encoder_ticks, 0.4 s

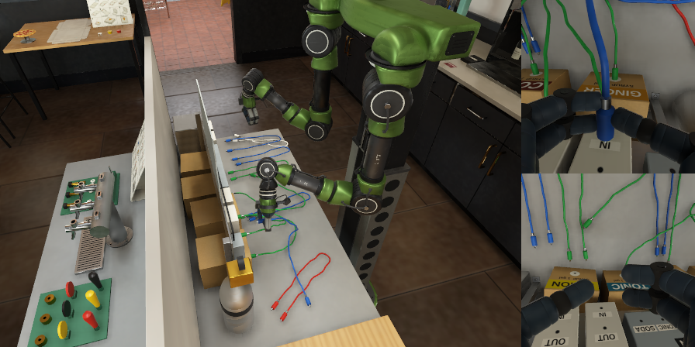R joints 38 -10 134 -18 -99 -145, 317 -420 350, 0 18 -98, -20 96 17, 23, tips 0 -21 130, 12 20 130, -12 19 130. L joints -27 -8 116 -35 -112 -78, 392 114 257, 8 -14 -99, 8 99 -13, 7, tips 0 11 125, 12 -12 130, -12 -14 131. Torso joints 816. Base. Camera 590 912 1229, -17 -73 -66, -97 25 -2
2476,1937,3571,1844,924,394,23,0,-21,130,12,20,130,-12,19,130,1741,1952,3363,1654,773,1165,7,0,11,125,12,-12,130,-12,-14,131,816,0,0,2048

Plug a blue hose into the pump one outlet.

2477,1937,3571,1846,924,394,23,0,-21,130,12,20,130,-12,19,130,1765,2030,3266,1664,789,1178,0,0,-3,117,12,1,122,-12,1,122,816,0,0,2048
